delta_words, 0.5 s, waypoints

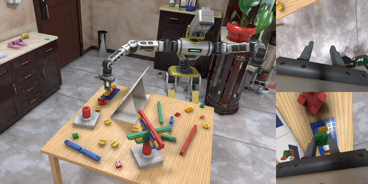R -183 919 1523, 1 100 0, -93 1 37, 31. L 836 684 1345, 0 100 0, 79 0 62, 48. Base. Camera 1011, 4 52 85, 100 -7 0

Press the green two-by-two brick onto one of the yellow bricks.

R left 6 down 22 away 2 tipaway 0 close 10 L away 1 B500500500
